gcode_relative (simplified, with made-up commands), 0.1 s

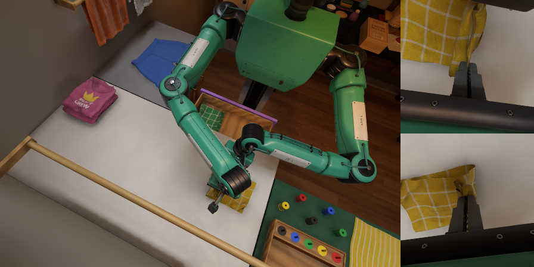R 650 5 882, -12 -13 -98, 1 -99 13, 3. L 548 6 881, 19 -13 -97, 0 -99 13, 3. Base. Camera 896 -35 1664, -48 -14 -87, -42 90 9

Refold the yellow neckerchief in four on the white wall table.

T1 G91 G1 X0.4 Y7.8 Z-6.0 A-0.7 B0.2 C0.0 S6.0
T2 G91 G1 X0.3 Y7.5 Z-6.0 A-0.8 B0.1 C0.0 S0.0
